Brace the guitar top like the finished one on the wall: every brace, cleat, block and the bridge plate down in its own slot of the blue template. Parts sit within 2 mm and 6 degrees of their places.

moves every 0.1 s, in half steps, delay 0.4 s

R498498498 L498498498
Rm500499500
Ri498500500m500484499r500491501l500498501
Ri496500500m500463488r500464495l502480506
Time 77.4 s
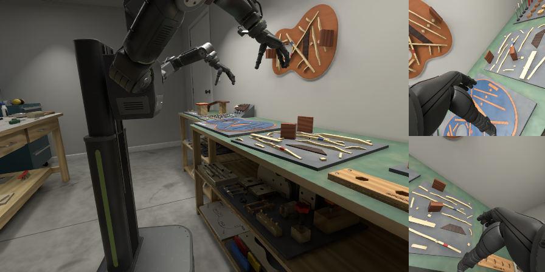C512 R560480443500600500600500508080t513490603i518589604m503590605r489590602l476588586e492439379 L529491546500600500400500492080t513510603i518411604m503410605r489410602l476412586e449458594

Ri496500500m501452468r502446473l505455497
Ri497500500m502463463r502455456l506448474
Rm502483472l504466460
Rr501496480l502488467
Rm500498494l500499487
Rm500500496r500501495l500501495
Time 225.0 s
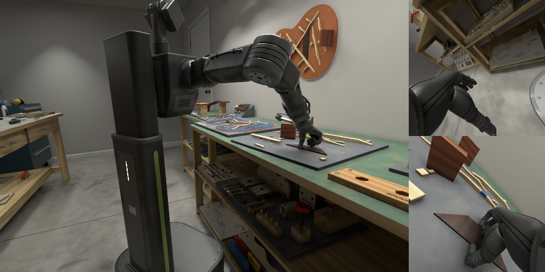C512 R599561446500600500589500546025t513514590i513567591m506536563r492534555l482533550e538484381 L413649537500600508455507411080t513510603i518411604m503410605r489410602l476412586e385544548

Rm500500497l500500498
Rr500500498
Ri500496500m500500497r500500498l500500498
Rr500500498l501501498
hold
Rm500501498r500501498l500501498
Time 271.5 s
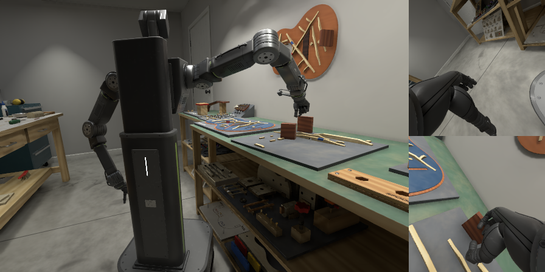C512 R622539514500600501570500572017t514519590i514560592m505537562r492534555l482533550e558463452 L378649529496600507506507400080t513510603i518411604m503410605r489410602l476412586e349544525

R578516380498530500500
R569536397498526498500
R546558432498518498500
R525572464
R509568487
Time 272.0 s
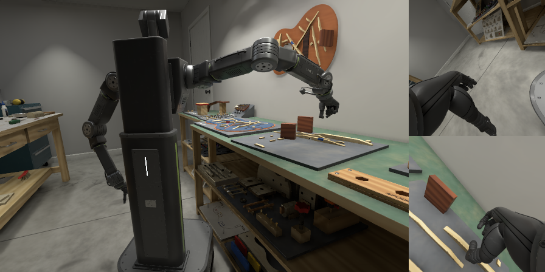C512 R641538485499600501584500554017t514519590i514560592m505537562r492534555l482533550e556471447 L378649529496600507506507400080t513510603i518411604m503410605r489410602l476412586e349544525

R502552498
R500530502
hold
hold
hold
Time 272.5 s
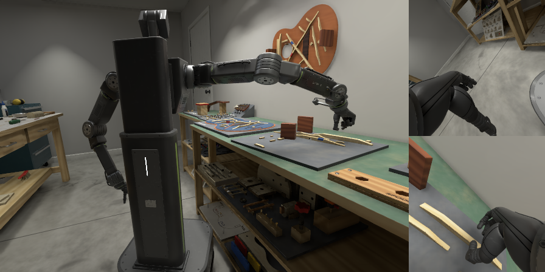C512 R649551474500600501589500545017t514519590i514560592m505537562r492534555l482533550e559483449 L378649529496600507506507400080t513510603i518411604m503410605r489410602l476412586e349544525

hold
hold
hold
R498498504
hold
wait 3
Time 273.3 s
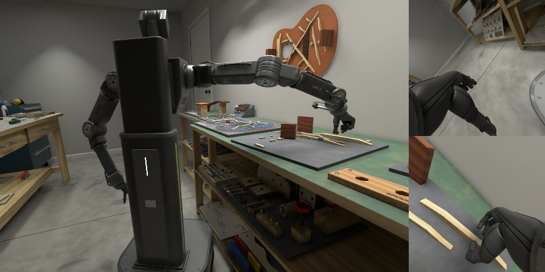C512 R649554474500600500589500545017t514519590i514560592m505537562r492534555l482533550e560485450 L378649529496600507506507400080t513510603i518411604m503410605r489410602l476412586e349544525

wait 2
R500502498t500501500i500499499
R502504498500498500500t500504499i500496498m500500499r500500499l500500499
R502508498t500502500i500497500m500499500r499500500l501500500
R500512498i500499500m500499500l501500500
R500516500t500503499i500497499m500500498r500500498l500500499
R498520500t500499500i500499500m500501500r500500501l499500500
R498518500t500502499i500497499m500501499r500500499l500500499
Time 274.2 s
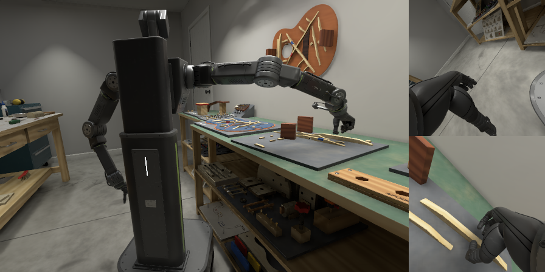C512 R649554474500600500589500545015t514520590i514558591m505537562r492534555l482533550e560486450 L378649529496600507506507400080t513510603i518411604m503410605r489410602l476412586e349544525

R498514500t501499501i500501501m500500502r500500501l500500501
Rm500500501
Rt500499501
hold
hold
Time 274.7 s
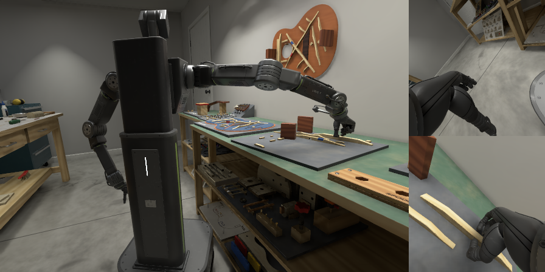C512 R649558474500600500589500546011t514522590i515555591m505537561r491534555l482533549e561488451 L378649529496600507506507400080t513510603i518411604m503410605r489410602l476412586e349544525

Rt500505500i500495500
hold
hold
Ri500495500
Rt500501500i500495500
Rt500502500i501495500
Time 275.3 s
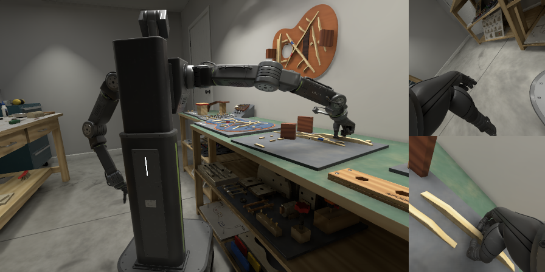C512 R649559474500600500589500546009t514524591i515554592m505537562r492534555l482533550e561489452 L378649529496600507506507400080t513510603i518411604m503410605r489410602l476412586e349544525

Rt500499499i500499499
Rt501502498i501497498m500500498r500500498l501500498
Rm500500497
Rt501505498i501496498r500500497
Rm500500497l501500498
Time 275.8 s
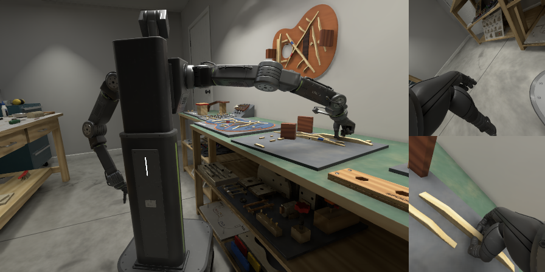C512 R649559474500600500589500546004t514527591i515549592m505537562r492534555l482533550e561489452 L378649529496600507506507400080t513510603i518411604m503410605r489410602l476412586e349544525

Rt500504499i500496498m500500497r500500498
Rr500500498l500500498
Rm500500497r500500498l500500498
R498494500r500500498
R498476502
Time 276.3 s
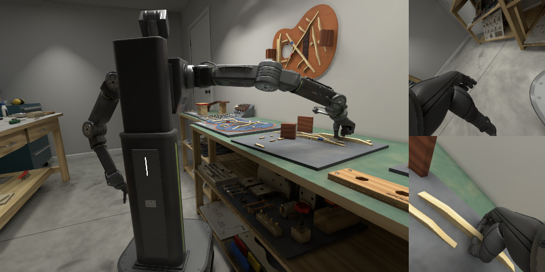C512 R649559474500600500589500546003t515527590i516549591m505537559r492534552l483533547e561489452 L378649529496600507506507400080t513510603i518411604m503410605r489410602l476412586e349544525

R498452502
R498416500m500501499r500501499l500501499
R496386504500498500500
R482376527500492500500
R461386557500486500500e477420482
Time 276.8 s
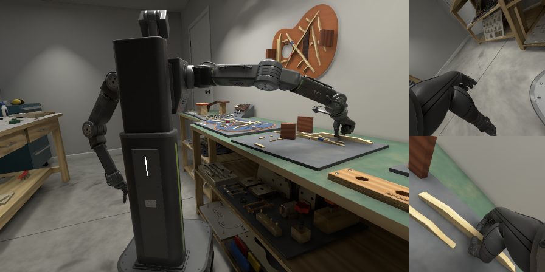C512 R649557474500600500589500546003t515527590i515549591m505537555r492533550l482533545e561489451 L378649529496600507506507400080t513510603i518411604m503410605r489410602l476412586e349544525

R438420591500478500500r500501499l500501499e475426484
R422456618500472500500e479440490
R411484633500468500500e488454499
R406500639502466500500e495462508
R404506639502464502500
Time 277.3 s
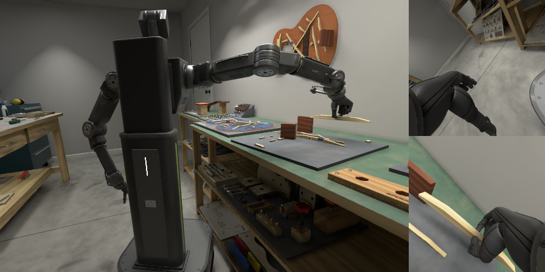C512 R646535479500600500587500550004t515527590i515549591m505538554r492534549l482534544e557476448 L378649529496600507506507400080t513510603i518411604m503410605r489410602l476412586e349544525

R404506640502464502500
R404506640502464502500
R404508640502464502500
R404508640502466502500
R406508641502466500500
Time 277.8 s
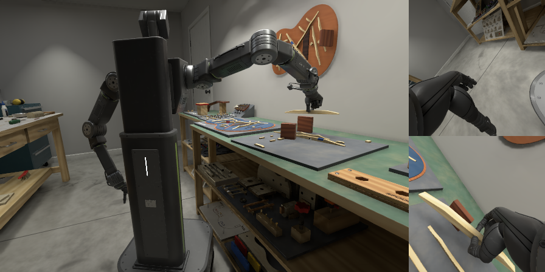C512 R628532507501600499573500569004t515527590i515549591m505538554r492535548l482535544e555464448 L378649529496600507506507400080t513510603i518411604m503410605r489410602l476412586e349544525

R406508641502466500500
R406508639502464500500
R404508639502464502500
R406506639502466500500
R406508637500466500500
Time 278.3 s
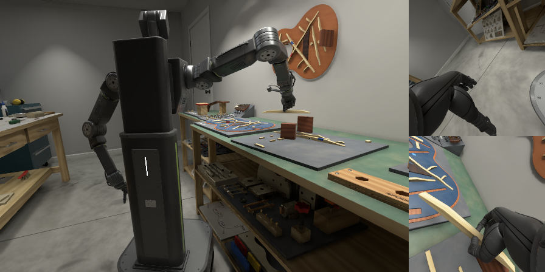C512 R608534536501600500553500585004t515527590i515549591m505538554r492535548l482535544e560460457 L378649529496600507506507400080t513510603i518411604m503410605r489410602l476412586e348544525

R406506637502466500500
R406506637502466500500
R406506637502466500500
R406506637502466500500
R408506637502466500500
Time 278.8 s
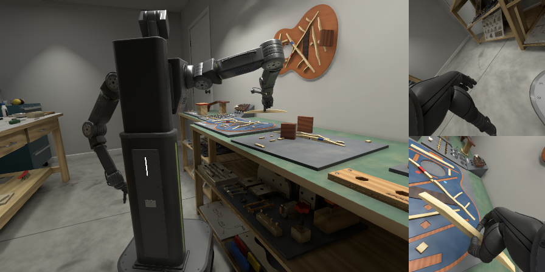C512 R589535566500600499530500595004t515527590i515549591m505538554r492535548l482535544e570467472 L378649529496600507506507400080t513510603i518411604m503410605r489410602l476412586e348544525

R406506637502466500500e493590636
R406504637500466500500e478578641
R406504635500466500500e466562644
R406506635502466500500
R406506635502466498500
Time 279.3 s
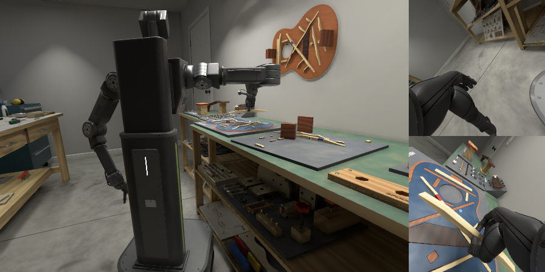C512 R569537595500600500505500600004t515527590i515549591m505538554r492535548l482535544e576486495 L378649530496600506506507400080t513510603i518411604m503410605r489410602l476412586e348544525

R406510635502466498500
R413522627502468498500
R422538614502472500500
R443556582502480500500
R466570549502488498500
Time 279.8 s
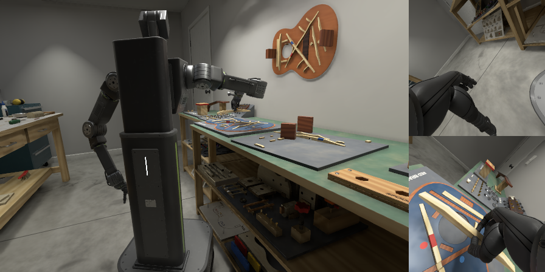C512 R550539625499600499480501598004t515527590i515549591m505538554r492535548l482535544e568500526 L378649530496600506506507400080t513510603i518411604m503410605r489410602l476412586e349544525

R486568523
R497556508
R502534500
hold
R500504498
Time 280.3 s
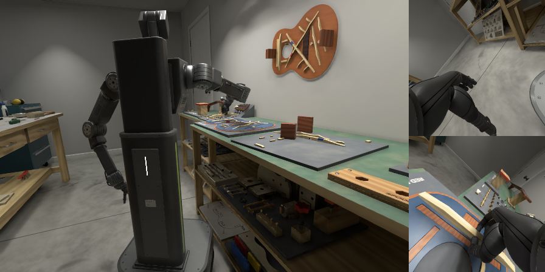C512 R536549644499600499464501593004t515527590i515549591m505538554r492535548l482535544e551506549 L378649530496600506506507400080t513510603i518411604m503410605r489410602l476412586e349544525

hold
hold
hold
hold
hold
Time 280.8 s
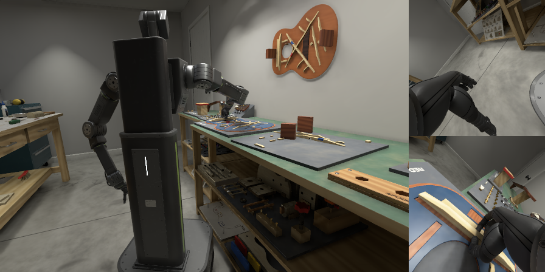C512 R536555645500600500464500593004t515527590i515549591m505538554r492535548l482535544e549509550 L378649530496600506506507400080t513510603i518411604m503410605r489410602l476412586e349544525

R502498496
hold
hold
R500498496
hold
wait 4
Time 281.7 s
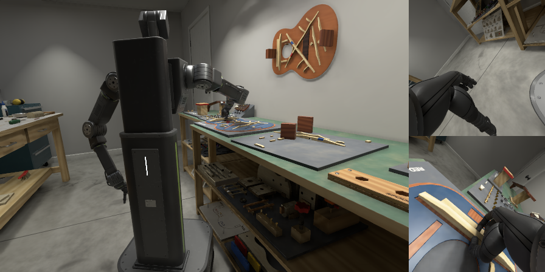C512 R537555645500600500464500593004t515527590i515549591m505538554r492535548l482535544e549509550 L378649530496600506506507400080t513510603i518411604m503410605r489410602l476412586e349544525

hold
hold
R500500498
R500500496500496502500
R502500496500494506500
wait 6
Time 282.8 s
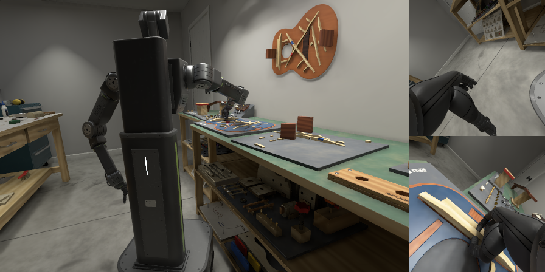C512 R537555644498600500462500592004t515527590i515549591m505538554r492535548l482535544e549509550 L378649530496600506506507400080t513510603i518411604m503410605r489410602l476412586e349544525

hold
Rt500503499i501495497
hold
R500500498
R500502498
R498504498
R498506498
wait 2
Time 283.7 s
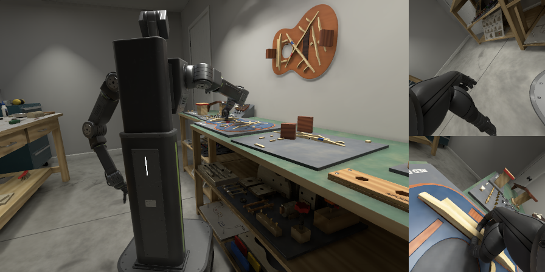C512 R537555644498600500461500592004t515527590i515549591m505538554r492535548l482535544e549509550 L378649530496600506506507400080t513510603i518411604m503410605r489410602l476412586e349544525

hold
hold
hold
hold
hold
hold
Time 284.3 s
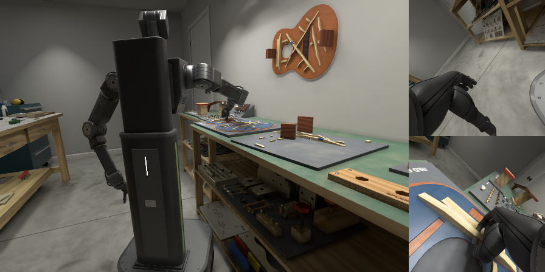C512 R537556644498600500461500592004t515527590i515548591m505538554r492535548l482535544e549509550 L378649530496600506506507400080t513510603i518411604m503410605r489410602l476412586e349544525

hold
Rt500502500i500498499
Rt500499500i500499500
Ri500501500
Rt500498500i500502500
Rt500498500i500503500
Rt500497500i500503500
Ri499505500m500500502r500500501l500500501
Rt500499500m500499504r500500503l500500502
Rm500500505r500499503l500499503
Rm500500505
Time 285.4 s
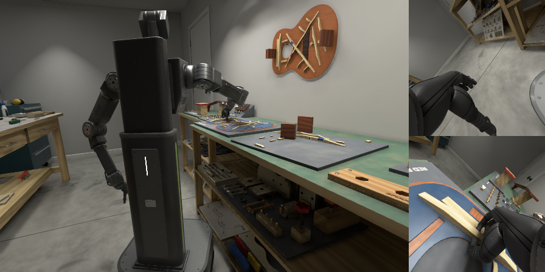C512 R537557644498600499461500592007t515524590i515551591m505538554r492535548l482535544e549509550 L378649530496600506506507400080t513510603i518411604m503410605r489410602l476412586e349544525

Rm500500504r500500502l501498503
Rr500500502l501499503
hold
Rm500500501r500500502
Rl500500501
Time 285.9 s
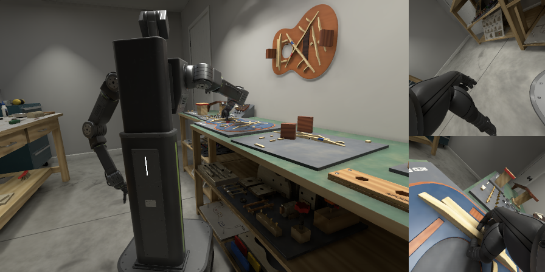C512 R537557644498600499461500592011t514523590i514555591m505537560r492534551l482534546e549509550 L378649530496600506506507400080t513510603i518411604m503410605r489410602l476412586e349544525

Rr500500502l500500501
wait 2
R500492498
R500486498
R500478498
R500474498
R500474498
R500478498
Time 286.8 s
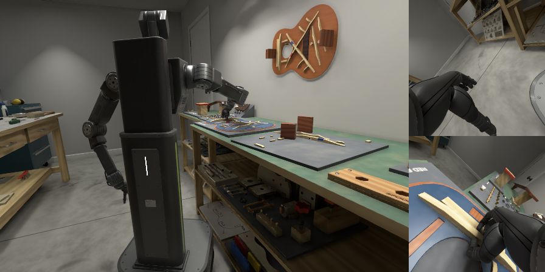C512 R537556644498600499461500592011t514523590i514556591m505537562r492534555l482533550e549509550 L378649530496600506506507400080t513510603i518411604m503410605r489410602l476412586e349544525

hold
R498492498
hold
hold
R500498498
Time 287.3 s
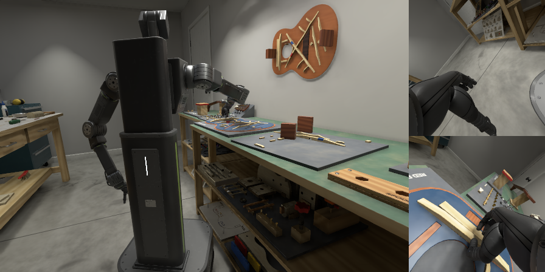C512 R537552644498600500461500592011t514523590i514556591m505537562r492534555l482533550e550508550 L378649530496600506506507400080t513510603i518411604m503410605r489410602l476412586e349544525

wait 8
R500484496t500499500i500501500
R500474496500500498500
R500486494500498496500
R501506492500498494500
R500514494
R500510496500498498500
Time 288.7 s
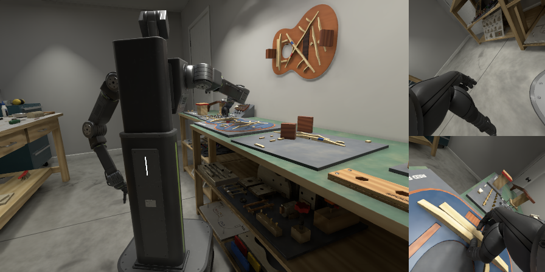C512 R537551644498600499461500592011t514522590i514556591m505537562r492534555l482533550e550507550 L378649530496600506506507400080t513510603i518411604m503410605r489410602l476412586e349544525

hold
hold
hold
hold
hold
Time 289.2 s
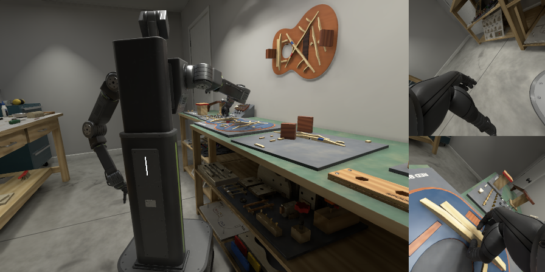C512 R537551643500600500460500592012t514522590i514556591m505537562r492534555l482533550e551507549 L378649530496600506506507400080t513510603i518411604m503410605r489410602l476412586e349544525

hold
R498502500
R498504500
R498510500
R498512500
R500518498e496504502
R500520498e496504500
R500520498e496504500
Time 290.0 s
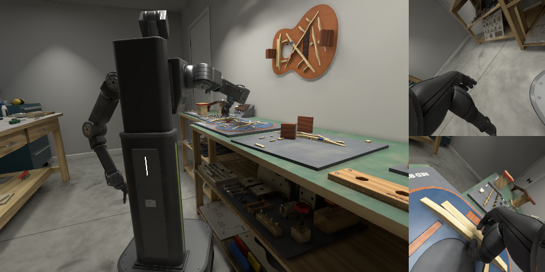C512 R537551644500600500460500592012t514522590i514556591m505537562r492534555l482533550e550507549 L378649530496600506506507400080t513510603i518411604m503410605r489410602l476412586e349544525

R500514498e496504500
R500508498e498502500
hold
hold
hold
